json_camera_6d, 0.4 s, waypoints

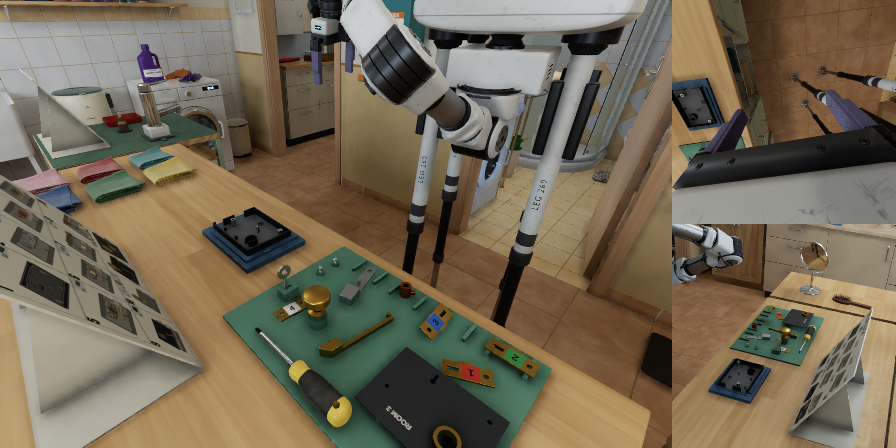R -4 -378 839, -1 76 65, 64 -50 59, 110. Base. Camera 435, -1 -85 -52
{"arm": {"position": [-0.004, -0.378, 0.839], "rotation": [-0.770, -0.421, 0.480, 0.638, -0.499, 0.586], "gripper": 0.110}, "base": [0.000, 0.000, 0.000]}

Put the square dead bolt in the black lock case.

{"arm": {"position": [-0.003, -0.379, 0.839], "rotation": [-0.769, -0.421, 0.480, 0.639, -0.497, 0.588], "gripper": 0.110}, "base": [0.027, -0.012, 0.026]}
